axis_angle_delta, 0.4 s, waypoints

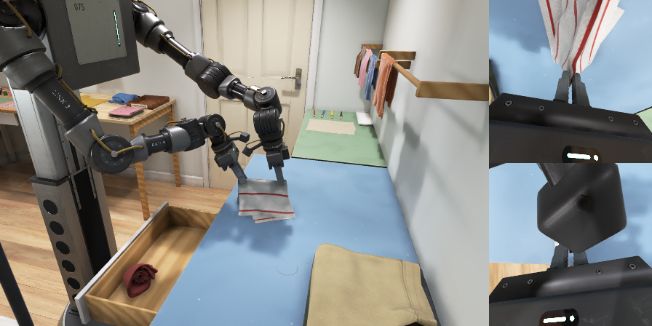R 540 70 919, 48 10 -87, 21 -98 0, 11. L 663 97 917, 24 5 -97, -21 98 0, 8. Base. Camera 796 -821 1410, -25 87 -42, 96 27 0

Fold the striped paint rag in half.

right position: -2.2 -0.2 -1.0; rotation: -0.01 0.03 -1.00 3.3; gripper: 0.6
left position: -2.1 -0.8 -0.8; rotation: 0.01 -0.02 -1.00 2.9; gripper: 0.4
base: 0.0 0.0 0.0
